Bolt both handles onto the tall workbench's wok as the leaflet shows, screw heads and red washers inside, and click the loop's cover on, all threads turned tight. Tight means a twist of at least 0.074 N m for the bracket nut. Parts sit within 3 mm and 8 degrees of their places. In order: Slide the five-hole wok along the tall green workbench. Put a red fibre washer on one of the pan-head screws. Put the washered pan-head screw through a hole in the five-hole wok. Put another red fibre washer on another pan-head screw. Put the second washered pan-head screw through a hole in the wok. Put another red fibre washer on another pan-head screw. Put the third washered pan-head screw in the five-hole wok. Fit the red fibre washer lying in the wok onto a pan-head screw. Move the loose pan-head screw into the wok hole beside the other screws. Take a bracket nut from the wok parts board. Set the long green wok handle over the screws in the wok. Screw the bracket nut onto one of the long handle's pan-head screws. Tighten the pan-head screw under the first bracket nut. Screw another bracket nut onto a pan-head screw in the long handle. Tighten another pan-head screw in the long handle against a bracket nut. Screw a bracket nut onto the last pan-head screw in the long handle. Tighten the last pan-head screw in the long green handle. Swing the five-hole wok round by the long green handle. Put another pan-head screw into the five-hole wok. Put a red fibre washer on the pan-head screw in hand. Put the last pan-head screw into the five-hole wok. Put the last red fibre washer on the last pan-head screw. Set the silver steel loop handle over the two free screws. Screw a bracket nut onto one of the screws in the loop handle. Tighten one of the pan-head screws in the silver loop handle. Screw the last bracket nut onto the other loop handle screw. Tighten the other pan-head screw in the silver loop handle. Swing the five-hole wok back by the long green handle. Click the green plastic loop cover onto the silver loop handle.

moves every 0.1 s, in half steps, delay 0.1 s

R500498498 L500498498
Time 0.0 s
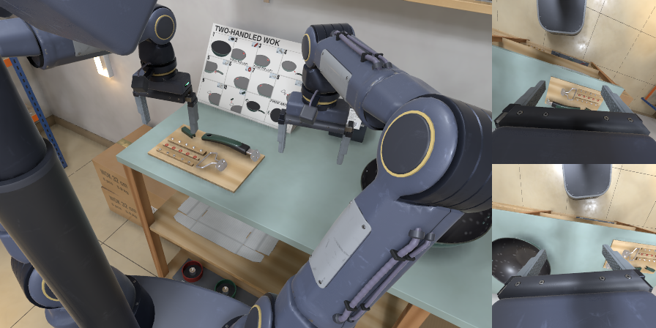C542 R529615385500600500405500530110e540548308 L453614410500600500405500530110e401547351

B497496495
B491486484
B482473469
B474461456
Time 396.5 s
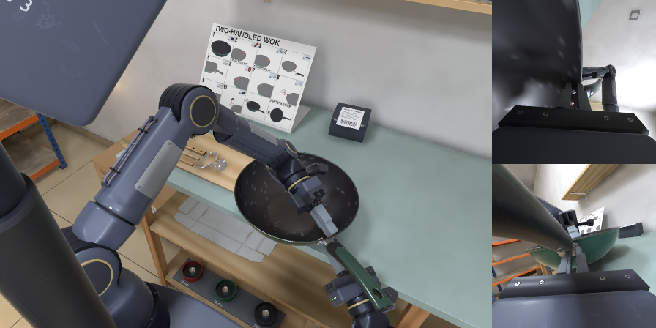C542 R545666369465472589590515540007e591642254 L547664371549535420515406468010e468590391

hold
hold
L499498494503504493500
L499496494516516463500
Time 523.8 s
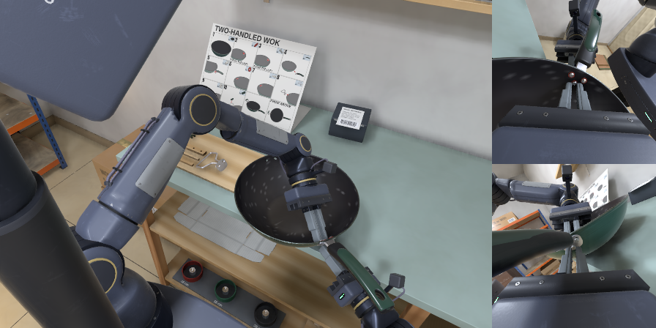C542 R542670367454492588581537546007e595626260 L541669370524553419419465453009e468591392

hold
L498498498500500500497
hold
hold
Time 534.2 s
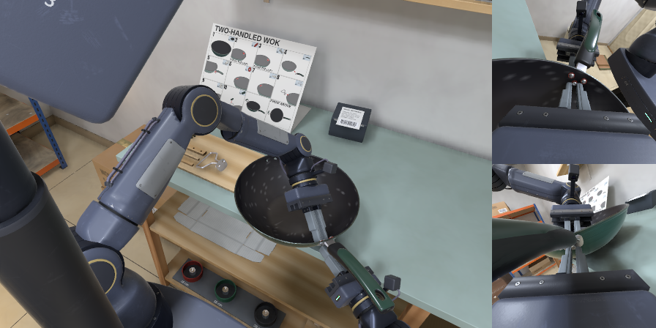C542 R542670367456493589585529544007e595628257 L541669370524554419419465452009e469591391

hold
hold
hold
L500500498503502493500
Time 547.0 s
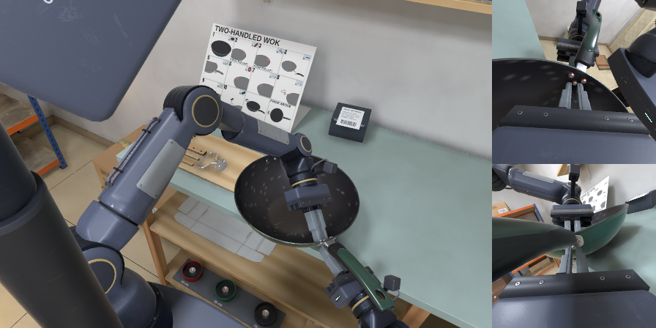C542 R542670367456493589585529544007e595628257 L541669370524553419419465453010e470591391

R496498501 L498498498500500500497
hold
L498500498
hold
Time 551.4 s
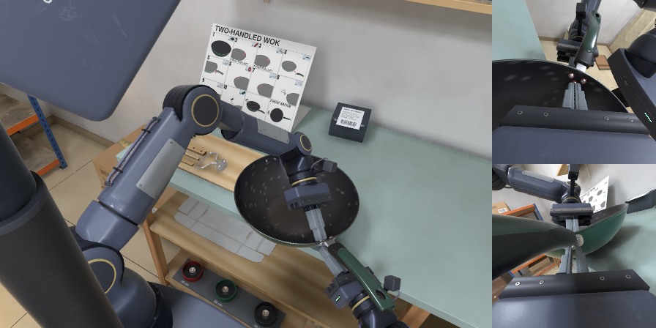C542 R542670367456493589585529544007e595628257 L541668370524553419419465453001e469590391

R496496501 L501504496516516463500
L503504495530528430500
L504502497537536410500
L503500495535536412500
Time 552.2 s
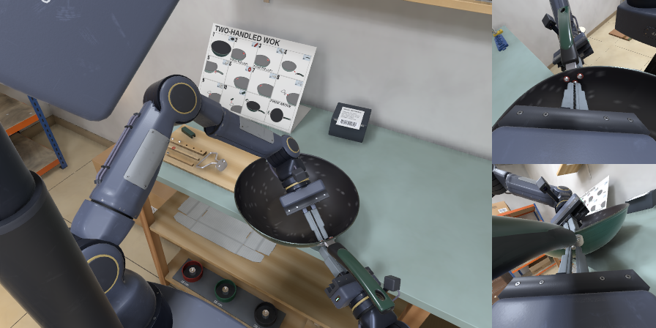C542 R542670367456493589585529544007e595628257 L542668371540553425409535476003e459590396

hold
L499502494502502500511
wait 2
L497502492500500500500
L497500496
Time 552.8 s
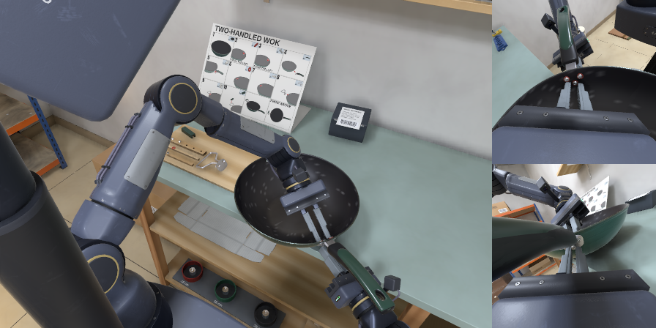C542 R542670367455493589585529545007e595628257 L542669370539554425409535477013e459590396

hold
L496498501491492520500
L492498501477478555500
L490498502466468583496
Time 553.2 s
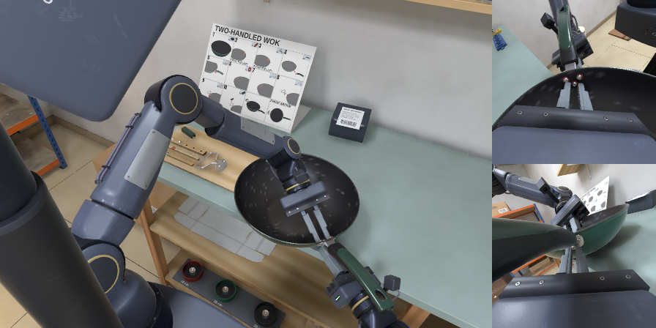C542 R542670367456493589585529545007e595628257 L542669370539554425408531475014e460589396

L491498497462462594500
L493498497472470572500
L496498499487484539500
L496498501496496511500
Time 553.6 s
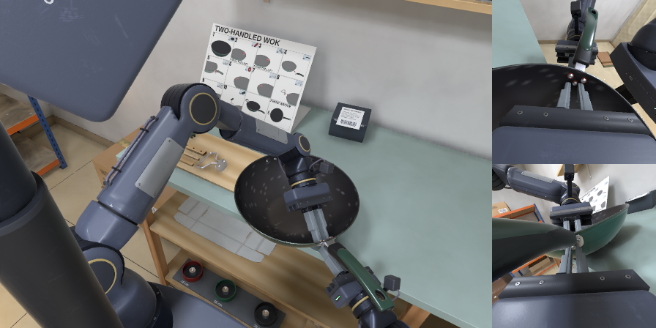C542 R542670367456493589585529545007e595628257 L541669370525554420417470454009e469590391

hold
hold
hold
hold
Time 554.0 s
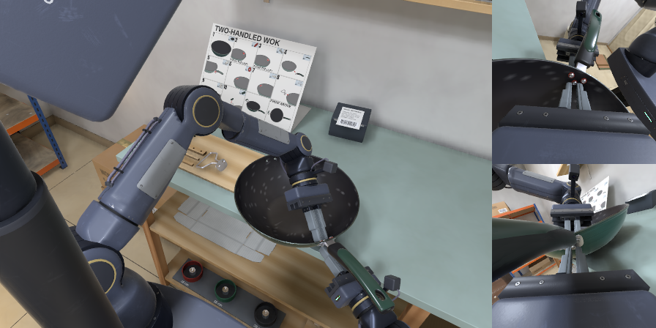C542 R542670367456493589585529544007e595628257 L541669370524554419419465453009e470591390

L498500498
L499500496
hold
L499500496
hold
L498498498500500500497
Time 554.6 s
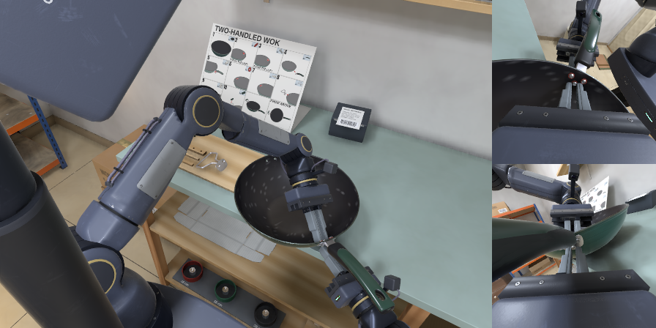C542 R542670367456493589585529544007e595628257 L541669370524554419419465453009e470591390

hold
hold
hold
hold
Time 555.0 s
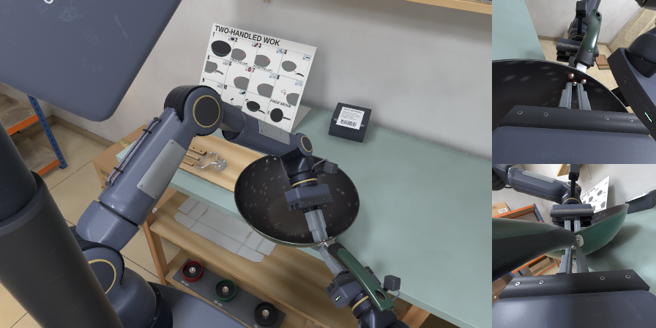C542 R542670367456493589585529544007e595628257 L541669370524554419419465453009e470591390

hold
L500500498503502493500
L500500500516514463500
L502500500528528428500
L504500501535536410500
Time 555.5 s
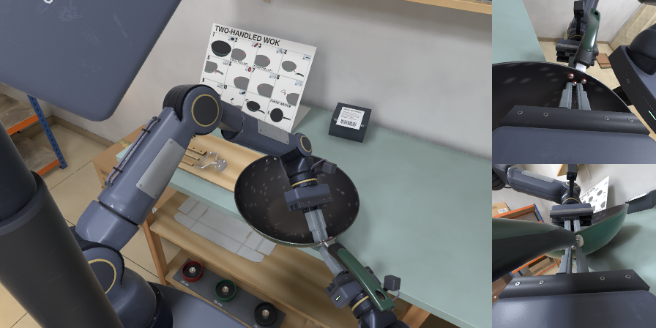C542 R542670367456493589585529544007e595628257 L541669370526554420414475455008e469590391

L504498499535536412500
L502498500524522441500
hold
L498500498501502496500
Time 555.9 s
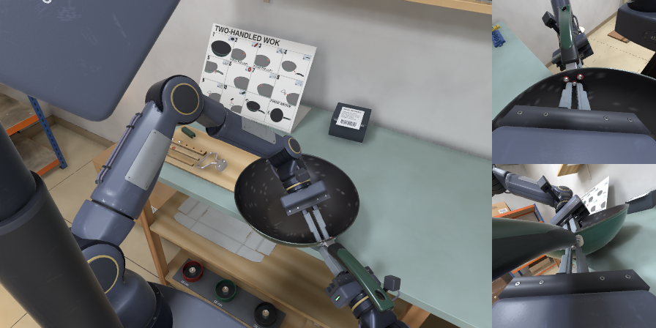C542 R542670367456493589585529545007e595628257 L542669370539554425409533476008e460589396

hold
hold
L498500498500500500505
hold
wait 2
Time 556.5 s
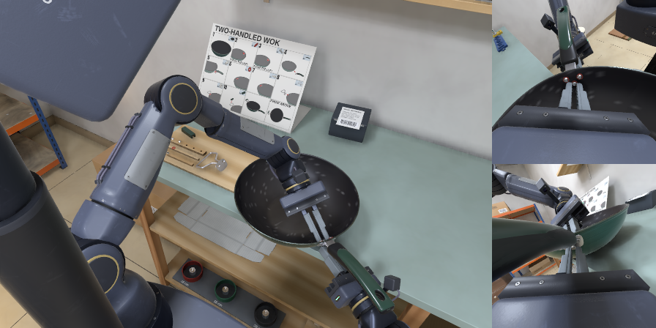C542 R542670367456493589585529544007e595628257 L542669370540553425409535477008e459590396

hold
hold
L498498500499498506500
L494498501486486537500
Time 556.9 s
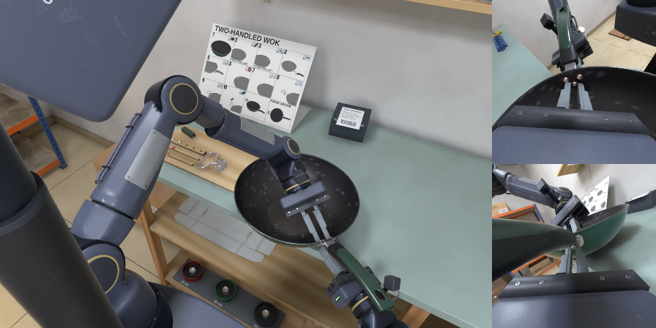C542 R542670367456493589585529545007e595628257 L542669370540553425409535477013e459590396

L492498501472472570496
L492498499463464590500
L491496497465464590500
L493496497478476559500
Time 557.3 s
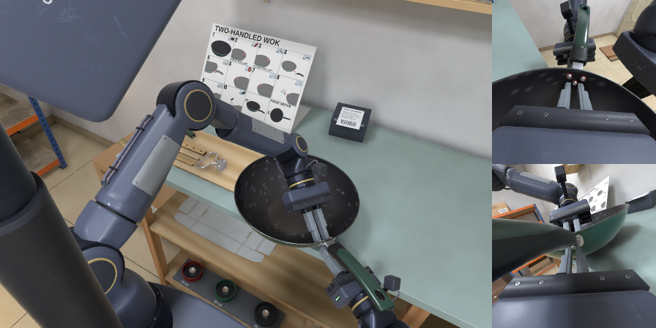C542 R542670367456493589585529545007e595628257 L541669370528555421411483457009e466589392

hold
L496500499499498504500
hold
hold
L498498498500500498500
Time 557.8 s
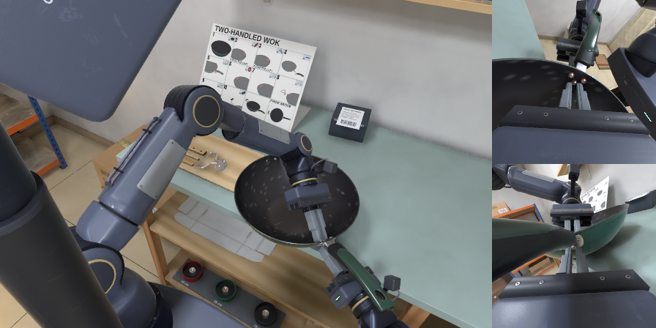C542 R542670367456493589585529544007e595628257 L541669370524554419419465453008e470590390

hold
hold
L500500498
L499500496
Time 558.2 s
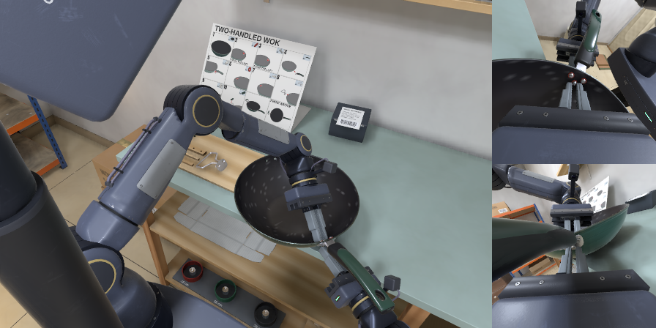C542 R542670367456493589585529545007e595628257 L541669370524554419419465453008e470590390

L499500496
L499500496
hold
L500500498500500500497
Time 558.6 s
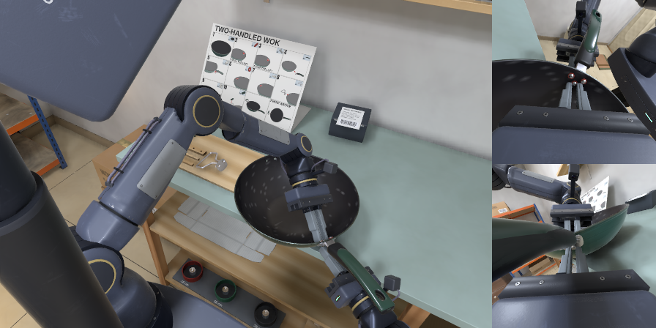C542 R542670367456493589585529544007e595628257 L541669370524554419419465453009e470590390

hold
hold
hold
L500500498503502493500
L500500500516514463500
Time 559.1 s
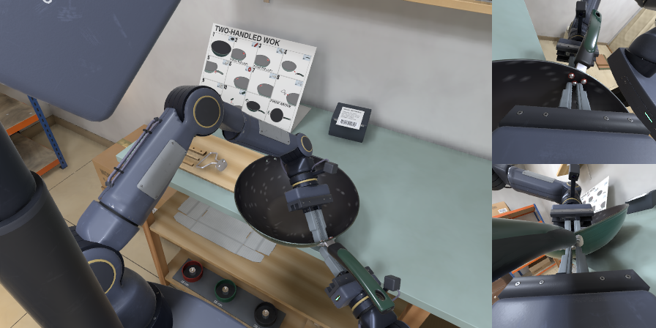C542 R542670367456493589585529544007e595628257 L541669370524553419419465453008e470591390

L502500500528528428500
L504500499536536408500
L504500499535536410500
L502498500524524441500
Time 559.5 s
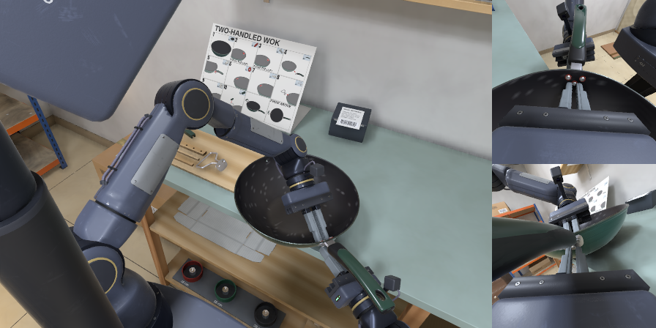C542 R542670367456493589585529545007e595628257 L542669370533555423407508465008e464589393

hold
hold
hold
L498500498500498500505
hold
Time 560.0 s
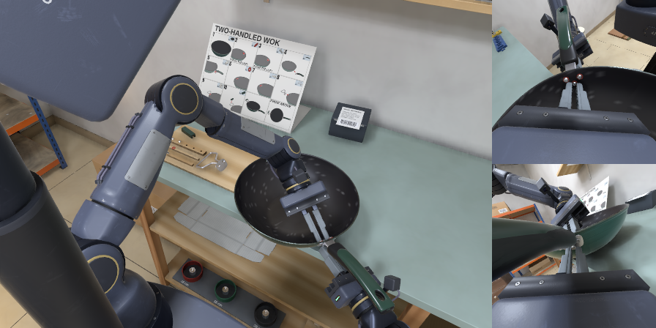C542 R542670367456493589585529545007e595628257 L542669370539553425409535477008e460590396

hold
hold
L496498501491492520500
L492498501477478555500
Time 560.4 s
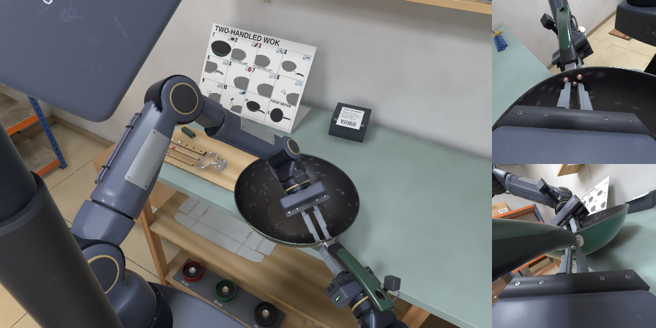C542 R542670367456493589585529545007e595628257 L542669370540553425409535477013e459589396

L492498499466468583496
L491498497464464592500
L491498497471470576500
L494498499485484539500
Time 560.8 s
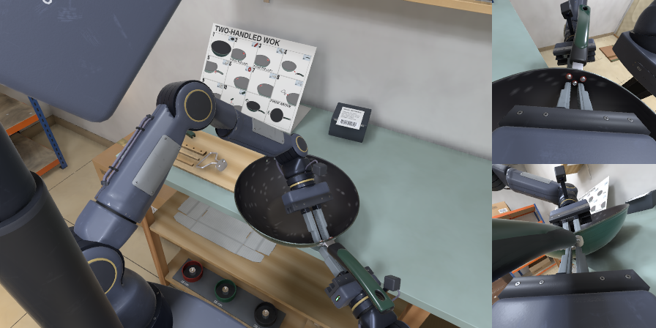C542 R542670367456493589585529545007e595628257 L541669370528554421411483457013e468589391

L498498500496496511500
L498498500
hold
hold
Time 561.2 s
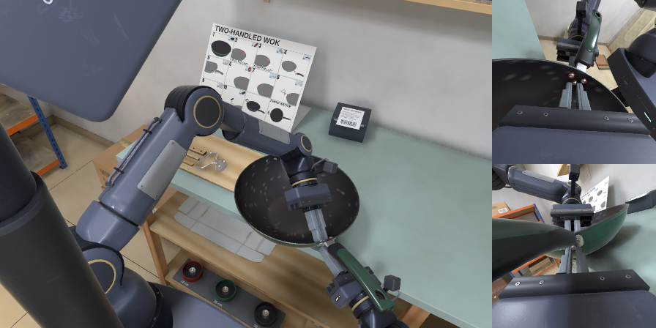C542 R542670367456493589585529544007e595628257 L541669370524553419419464453008e470590390

hold
L500500498
L499500496
hold
L499500494
hold
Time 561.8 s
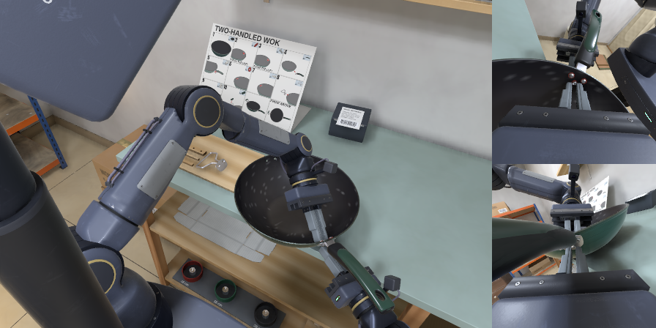C542 R542670367456493589585529544007e595628257 L541669370524554419419465453009e470590390

L499500496500500500497
hold
hold
L498500498500500500504
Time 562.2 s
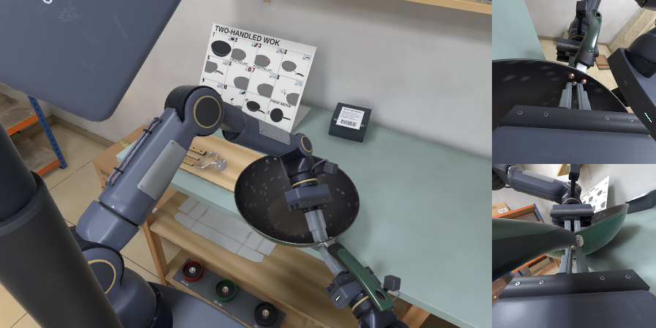C542 R542670367456493589585529544007e595628257 L541669370524554419419465453009e470590390

L500500498503502493500
L502500500516514463500
L504500499530528428500
L504500499536536408500
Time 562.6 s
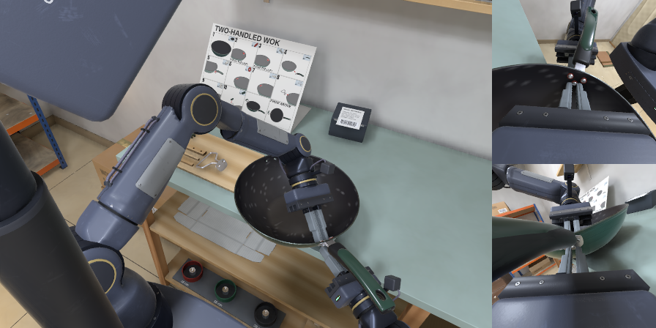C542 R542670367456493589585529544007e595628257 L541669370527555421412482457008e469590391

L504498499535536410500
L502498500524524441500
L500500498510510476500
L498500498
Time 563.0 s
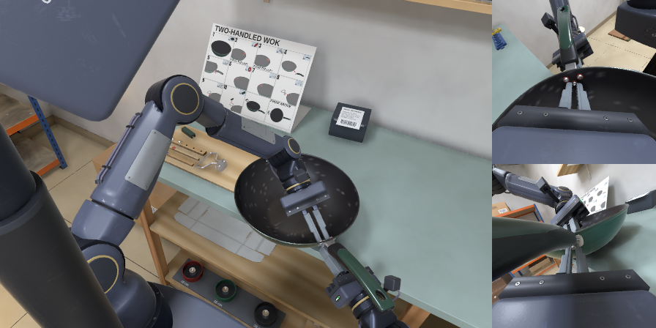C542 R542670367456493589585529544007e595628257 L542669370540554425409535477008e460589396

hold
L498500498500500500510
L498500498500500500505
hold
hold
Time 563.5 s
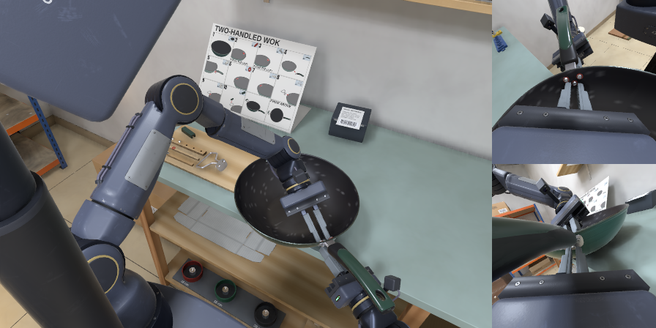C542 R542670367456493589585529544007e595628257 L543669370540553425409536477018e460589396

hold
hold
hold
hold
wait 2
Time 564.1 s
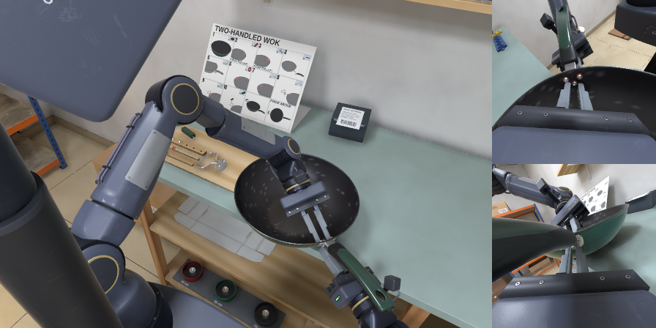C542 R542670367456493589585529545007e595628257 L543669370540553425409535477013e460589396

L496498499497496507500
L494498499486484537500
L492498501472472570496
L492498499463464590500
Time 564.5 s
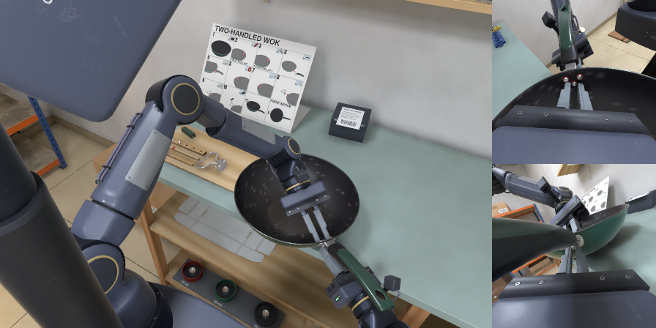C542 R542670367456493589585529545007e595628257 L542669370538554425408526472013e461589395

L491498497465464590500
L494498499478478559500
L498498498490490524500
hold
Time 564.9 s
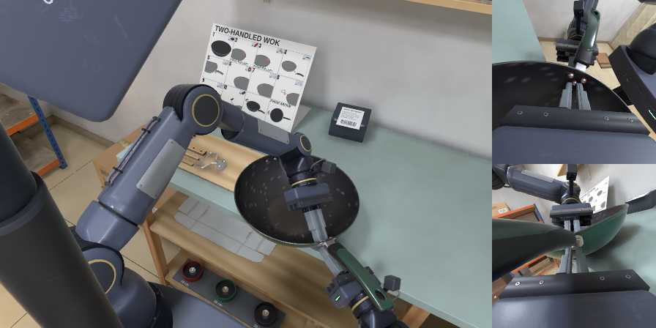C542 R542670367456493589585529544007e595628257 L541669370524554419418466453008e470590390

hold
hold
hold
L499500496
hold
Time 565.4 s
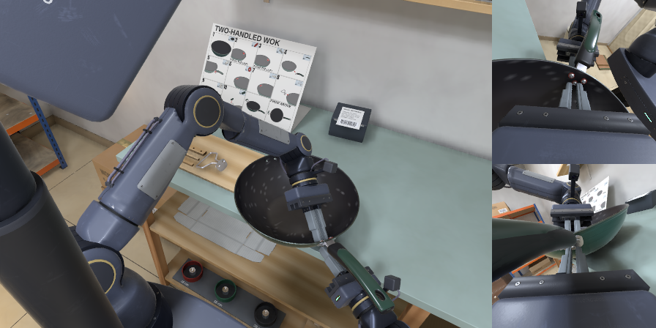C542 R542670367456493589585529544007e595628257 L541669370524553419419465453008e470590390

L499500494
hold
L499500496500500500503
L499502496500500500503
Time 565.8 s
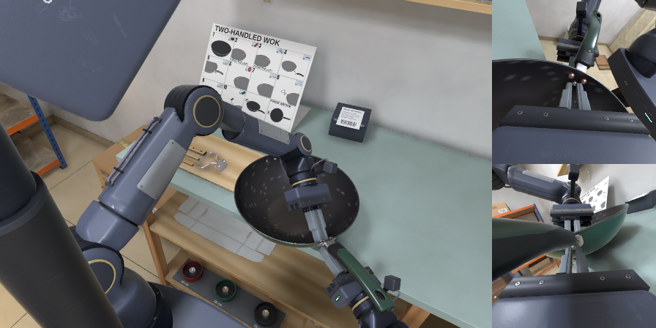C542 R542670367456493589585529544007e595628257 L541669370524554419419465453008e470590390

L499502496500500500503
L497500496500500500495
hold
hold
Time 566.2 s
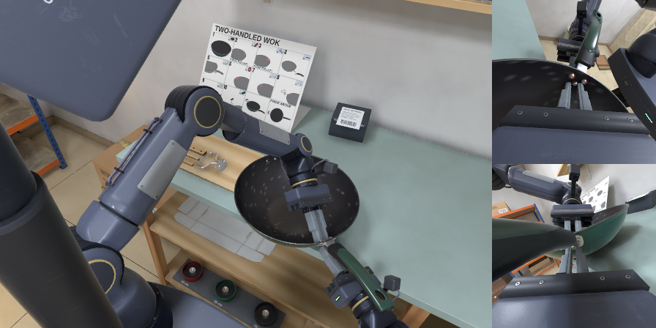C542 R542670367456493589585529545007e595628257 L541669370524553419419465453011e470590390

hold
hold
L500500498503504493500
L502500500516516463500
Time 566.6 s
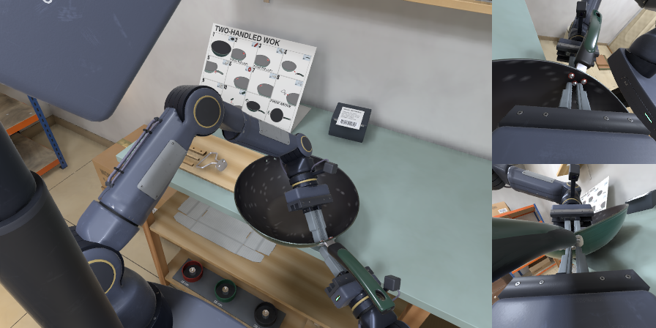C542 R542670367456493589585529544007e595628257 L541669370524553419419465453008e470590390

L504500499530528428497
L504500499536536408500
L504498499536536408500
L502498500522524443500
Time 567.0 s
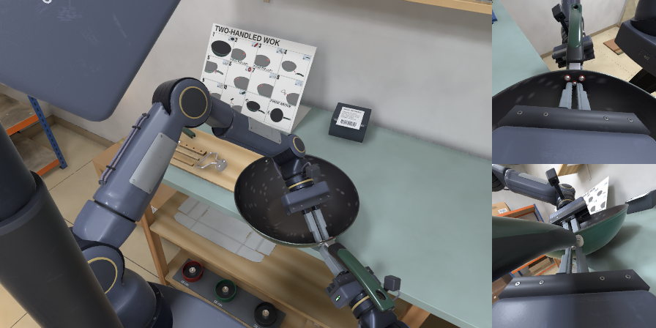C542 R542670367456493589585529544007e595628257 L542669370536555424407517469008e464588393

L500500498508510478500
L500500498501502496500
hold
L498500498500498500506
hold
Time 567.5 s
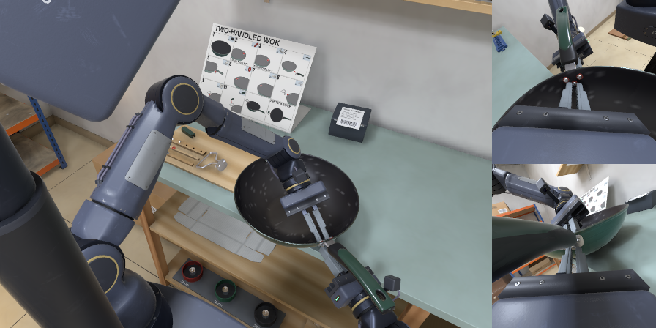C542 R542670367456493589585529544007e595628257 L542669370540553425409535477008e460589396

hold
hold
L498500498497498507500
L494498501486486537500
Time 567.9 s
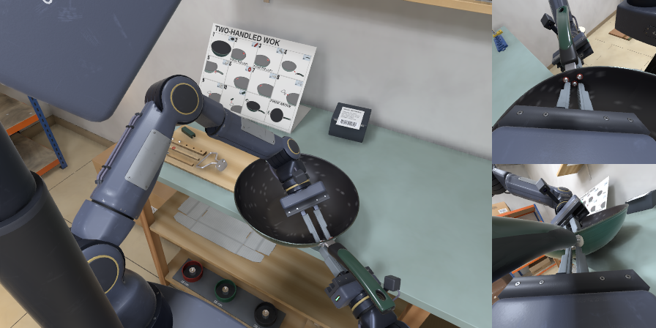C542 R542670367456493589585529544007e595628257 L543669370540553425409535477014e460589396

L492498501472472572495
L492498499464464592500
L491498497465464588500
L492496499478478557500
